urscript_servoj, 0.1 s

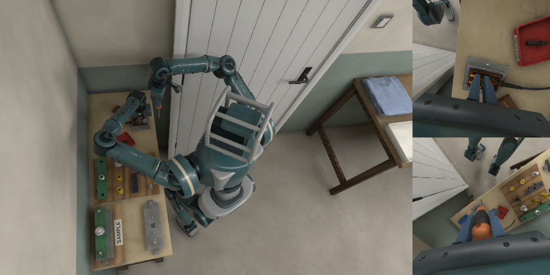R joints 121 -5 -83 69 -61 104 -143, 381 100 303, -1 1 -100, -68 74 1, 33. L joints 103 35 -112 97 100 -76 33, 475 155 40, -1 0 -100, 43 90 0, 8. Torso joints 342. Base. Camera -208 466 1307, 29 -38 -88, -59 -79 15
servoj([2.1167, -0.0864, -1.4472, 1.1969, -1.0679, 1.8103, -2.5019]) # right
rq_move(179) # right
servoj([1.8062, 0.6147, -1.9479, 1.6951, 1.7443, -1.3193, 0.5753]) # left
rq_move(237) # left
set_torso([0.342])
set_base([0.000, 0.000, 0.0000])

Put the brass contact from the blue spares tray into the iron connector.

servoj([2.1170, -0.0867, -1.4471, 1.1960, -1.0679, 1.8107, -2.5024]) # right
rq_move(255) # right
servoj([1.8020, 0.6145, -1.9488, 1.6947, 1.7407, -1.3166, 0.5753]) # left
rq_move(255) # left
set_base([0.000, 0.000, 0.0002])
